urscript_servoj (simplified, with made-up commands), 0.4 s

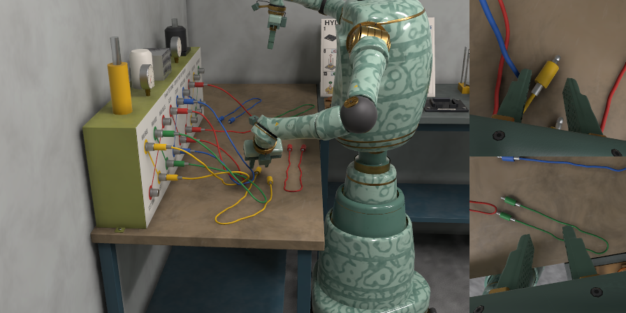R joints 98 77 -72 130 138 -122 95, 376 -330 1114, 17 1 -98, 0 -100 -1, 34. L joints 20 72 -41 113 110 -54 -44, 382 265 864, 17 -62 -77, -97 -25 -1, 37. Torso joints 347. Base. Camera 249 1916 1586, 12 -91 -39, -99 -11 -3
right: servoj([1.7136, 1.3507, -1.2521, 2.2670, 2.4016, -2.1301, 1.6523])
right: rq_move(177)
left: servoj([0.3515, 1.2480, -0.7231, 1.9662, 1.9265, -0.9370, -0.7633])
left: rq_move(170)
set_torso([0.347])
set_base([0.000, 0.000, 0.0000])

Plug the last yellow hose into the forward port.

right: servoj([1.7131, 1.3487, -1.2527, 2.2646, 2.4008, -2.1305, 1.6519])
left: servoj([0.3548, 1.1471, -0.7588, 1.9056, 1.8295, -0.9258, -0.7436])
set_base([0.000, 0.000, 0.0001])
